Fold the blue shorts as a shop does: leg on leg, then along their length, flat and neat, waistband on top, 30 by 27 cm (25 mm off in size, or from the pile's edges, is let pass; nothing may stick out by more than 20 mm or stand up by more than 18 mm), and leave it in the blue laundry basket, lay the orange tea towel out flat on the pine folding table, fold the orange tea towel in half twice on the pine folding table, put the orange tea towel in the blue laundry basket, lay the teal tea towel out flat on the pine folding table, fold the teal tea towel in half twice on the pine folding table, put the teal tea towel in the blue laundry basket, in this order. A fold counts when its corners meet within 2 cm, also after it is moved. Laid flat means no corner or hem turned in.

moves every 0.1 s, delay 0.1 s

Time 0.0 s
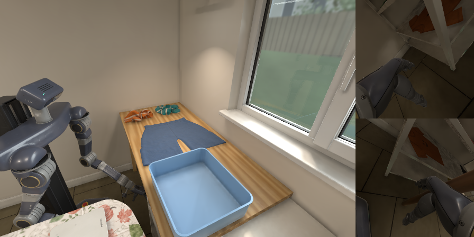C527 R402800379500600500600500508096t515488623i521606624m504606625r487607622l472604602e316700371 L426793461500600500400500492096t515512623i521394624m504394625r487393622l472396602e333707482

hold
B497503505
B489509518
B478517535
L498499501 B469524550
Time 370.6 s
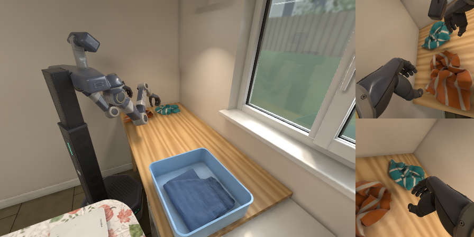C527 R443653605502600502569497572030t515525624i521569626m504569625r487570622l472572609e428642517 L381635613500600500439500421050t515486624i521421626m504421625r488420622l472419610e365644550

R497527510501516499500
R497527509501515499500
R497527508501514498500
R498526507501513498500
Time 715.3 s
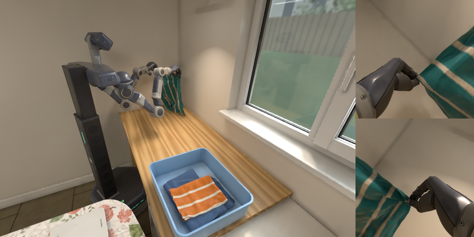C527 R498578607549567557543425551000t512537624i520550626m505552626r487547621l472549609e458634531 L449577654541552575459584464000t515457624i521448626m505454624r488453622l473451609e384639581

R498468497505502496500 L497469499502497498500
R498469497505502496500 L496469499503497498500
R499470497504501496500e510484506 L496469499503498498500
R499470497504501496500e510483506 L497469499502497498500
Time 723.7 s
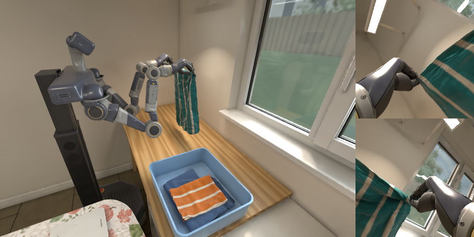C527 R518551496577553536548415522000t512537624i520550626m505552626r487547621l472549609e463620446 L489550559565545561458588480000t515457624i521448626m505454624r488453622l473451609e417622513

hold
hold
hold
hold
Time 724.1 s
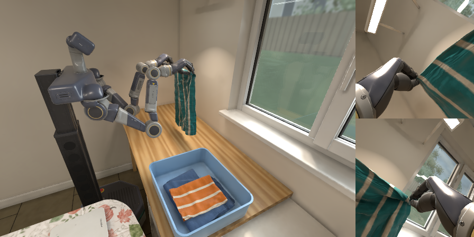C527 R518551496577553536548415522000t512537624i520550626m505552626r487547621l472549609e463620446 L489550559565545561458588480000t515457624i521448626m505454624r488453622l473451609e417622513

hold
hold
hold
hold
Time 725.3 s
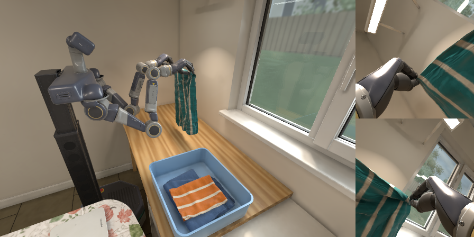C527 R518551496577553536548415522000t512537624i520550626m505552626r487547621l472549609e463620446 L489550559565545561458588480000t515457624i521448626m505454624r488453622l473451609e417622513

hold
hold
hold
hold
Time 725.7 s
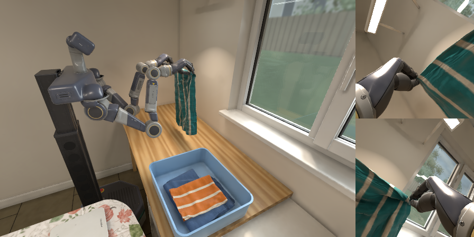C527 R518551496577553536548415522000t512537624i520550626m505552626r487547621l472549609e463620446 L489550559565545561458588480000t515457624i521448626m505454624r488453622l473451609e417622513

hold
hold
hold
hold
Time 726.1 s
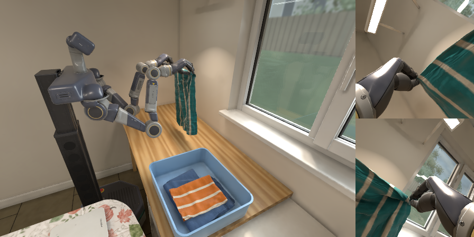C527 R518551496577553536548415522000t512537624i520550626m505552626r487547621l472549609e463620446 L489550559565545561458588480000t515457624i521448626m505454624r488453622l473451609e417622513

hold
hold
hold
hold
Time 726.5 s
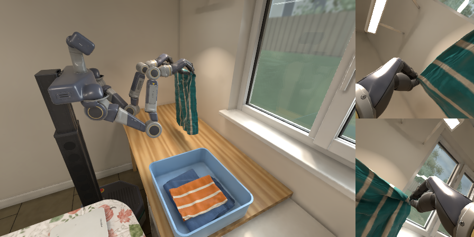C527 R518551496577553536548415522000t512537624i520550626m505552626r487547621l472549609e463620446 L489550559565545561458588480000t515457624i521448626m505454624r488453622l473451609e417622513

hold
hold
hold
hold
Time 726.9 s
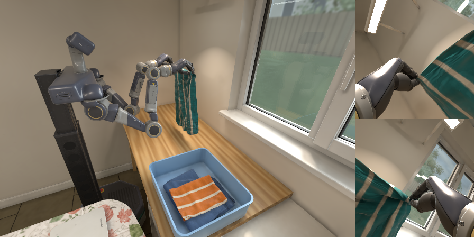C527 R518551496577553536548415522000t512537624i520550626m505552626r487547621l472549609e463620446 L489550559565545561458588480000t515457624i521448626m505454624r488453622l473451609e417622513

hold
R501501501500501501500 L501500502
R503504503499502502500 L503502503499499501500
R505506504499503503500 L505503505499499502500
R506507505499504503500 L506503505499500502500
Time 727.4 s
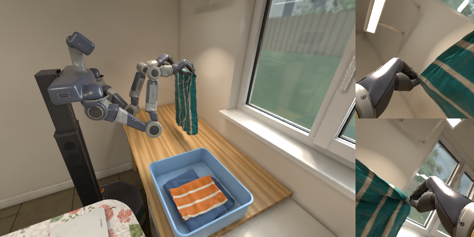C527 R519552496577555534550416521000t512537624i520550626m505552626r487547621l472549609e463619447 L490551560564546561457588479000t515457624i521448626m505454624r488453622l473451609e417621513

R507508505499504503500 L507504505499499502500
R508508505498504504500 L508504505499499502500
R509509505498505505500 L509504506499499502500
R509509506498505505500 L509504506498499502500
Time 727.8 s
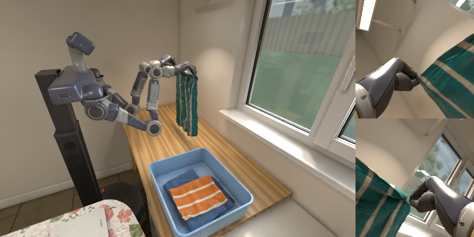C527 R523556498575559529556419520000t512537624i520550626m505552626r487547621l472549609e463619449 L494553562562549561454586477000t515457624i521448626m505454624r488453622l473451609e418620514

R510510506498505504500 L509505506498499503500
R510509506499505504500 L509505507499499503500
R509509506499505504500 L510505506499499503500
R509509506498505504500 L509504506499499502500
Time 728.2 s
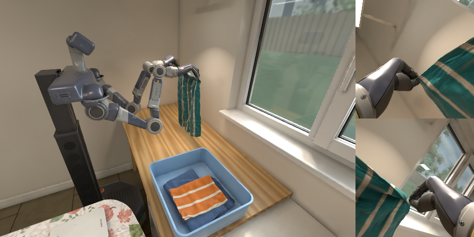C527 R528561501572566521564425516000t512538624i520550626m505552626r487547621l472549609e463617453 L499556565558553561451583475000t515457624i521448626m505454624r488453622l473451609e420617515

R509509505498505505500 L508504506499499502500
R508509505499504505500 L508504506498499502500
R507508505499504503500 L508504505498499502500
R507507504498504503500 L507504505499499502500
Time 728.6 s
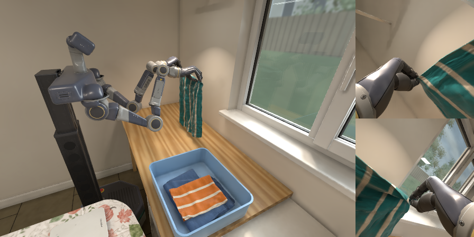C527 R533566503569571515570430513000t512538624i520550626m505552626r487547621l472549609e463615455 L504558567555557561448581472000t515457624i521448626m505454624r488453622l473451609e422615516

R506506503499503503500 L505503504
R504505503499503502500 L504502503499500501500
R502502501499502501500
R500500500 L499499501
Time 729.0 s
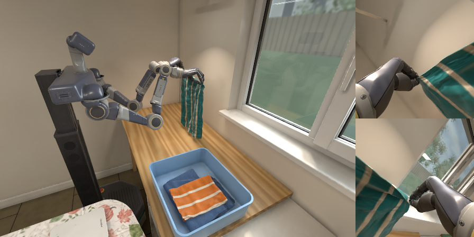C527 R535569504566574510573433511000t512538624i520550626m505552626r487547621l472549609e463613457 L507560568554559561446579470000t515457624i521448626m505454624r488453622l473451609e422614517

hold
hold
hold
hold
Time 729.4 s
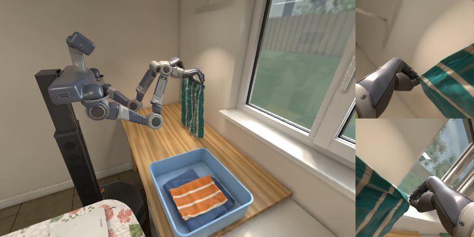C527 R536569504566574510573433511000t512538624i520550626m505552626r487547621l472549609e463613457 L507560568554559560446579470000t515457624i521448626m505454624r488453622l473451609e422614517

hold
hold
hold
hold
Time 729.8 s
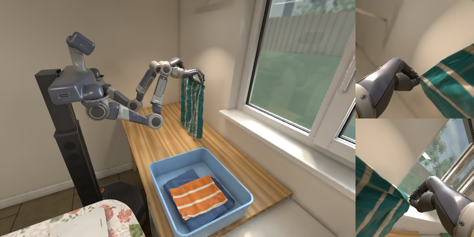C527 R536569504566574510573433511000t512538624i520550626m505552626r487547621l472549609e463613457 L507560568554559560446579470000t515457624i521448626m505454624r488453622l473451609e422614517

hold
hold
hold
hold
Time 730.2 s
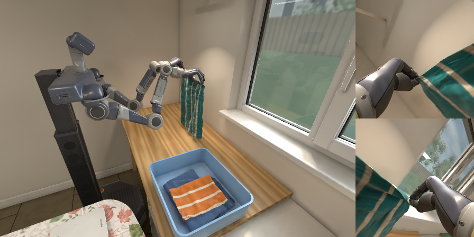C527 R536569504566574510573433511000t512538624i520550626m505552626r487547621l472549609e463613457 L507560568554559560446579470000t515457624i521448626m505454624r488453622l473451609e422614517

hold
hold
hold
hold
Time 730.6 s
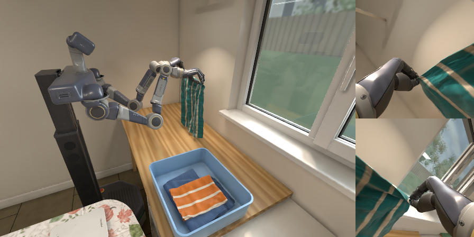C527 R536569504566574510573433511000t512538624i520550626m505552626r487547621l472549609e463613457 L507560568554559560446579470000t515457624i521448626m505454624r488453622l473451609e422614517

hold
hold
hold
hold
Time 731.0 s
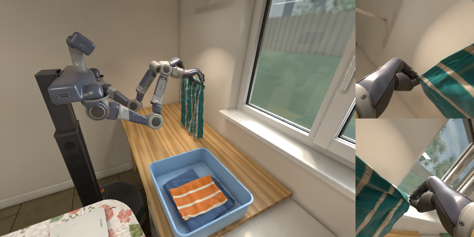C527 R536569504566574510573433511000t512538624i520550626m505552626r487547621l472549609e463613457 L507560568554559560446579470000t515457624i521448626m505454624r488453622l473451609e422614517

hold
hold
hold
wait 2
R517504509500500499500 L517504509
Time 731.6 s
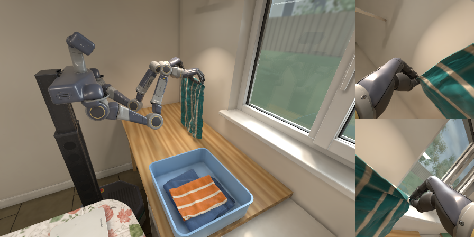C527 R536569504566574510573433511000t512538624i520550626m505552626r487547621l472549609e463613457 L507560568554559560446579470000t515457624i521448626m505454624r488453622l473451609e422614517

R533509517501500498500 L533509517
R528516514 L527515516500500501500
R511521506500500498500 L511520507
R492525496500500499500 L492525497499500501500
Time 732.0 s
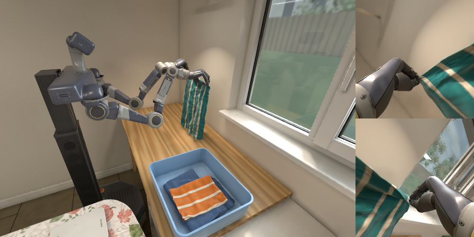C527 R547574509567573510573432511000t512538624i520550626m505552626r487547621l472549609e462614457 L518565574553560561445578470000t515457624i522448626m505454624r488453622l473451609e423612521

R479529489500500501500 L478529490499500501500
R475530487499500503500e488527486 L474530488499500502500e482529489
R475529488499500504500 L475529489499500502500
R475528488499499504500 L475528489499500502500
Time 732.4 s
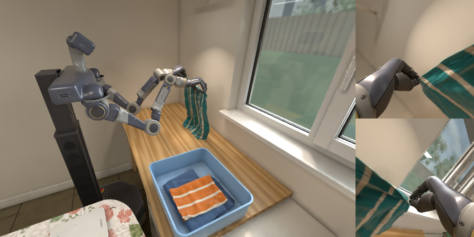C527 R538587505566575509574434511000t512538624i520550626m505552626r487547621l472549609e457626452 L510578570551562560444577469000t515457624i522448626m505454624r488453622l473451609e416625517

R475527488499499504500 L474527489499500502500
R474526487499500504500 L473526488499500502500
R473526486500500503500 L472525488498500502500
R472526486500500503500 L472525488
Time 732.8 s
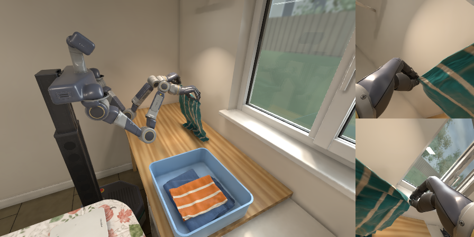C527 R527599501561578509578438512000t512538624i520550626m505552626r487547621l472549609e449636448 L499590565550564559442575468000t515457624i522448626m505454624r488453622l473451609e405636515

R473526487499500503500 L473526487499500502500
R473526487499499503500 L474526488
R473525487499499503500 L474526488499500502500
R474525487499500503500 L473526488498500502500
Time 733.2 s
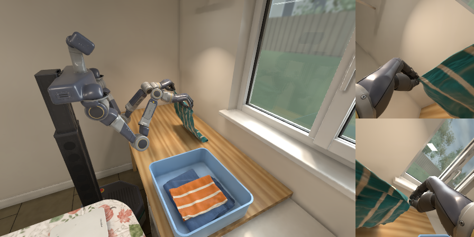C527 R516611495558581510580441513000t512538624i520550626m505552626r487547621l472549609e438646443 L487602559549566558440573467000t515457624i522448626m505454624r488453622l473451609e392646515

R474526487499499503500 L473526488498500502500
R474526487499499503500 L473526488499500502500
R474525487499499503500 L473526487499500502500
R474526487499499503500 L474526488499499502500
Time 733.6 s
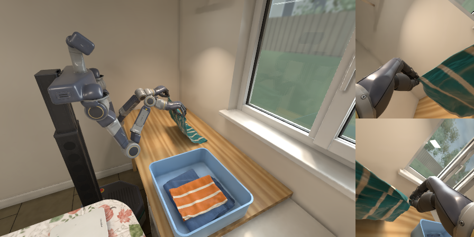C527 R505622490554583509582445514000t512538624i520550626m505552626r487547621l472549609e423653437 L476613554547568557438571466000t515457624i522448626m505454624r488453622l473451609e378653517

R475526488499499504500 L474526488499499502500
R475526488499499504500 L474527488499500502500
R475526488499499503500 L474527488499500502500
R475526488499499503500 L474527488499500502500
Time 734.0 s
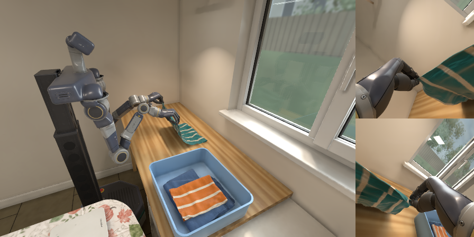C527 R495632485550586509585449516000t512538624i520550626m505552626r487547621l472549609e410656433 L466624550545569556437569465000t515457624i522447626m505454624r488453622l473451609e366656521

R477524488499499504500 L475525489499500502500
R486515492 L485515493
L495505498
hold
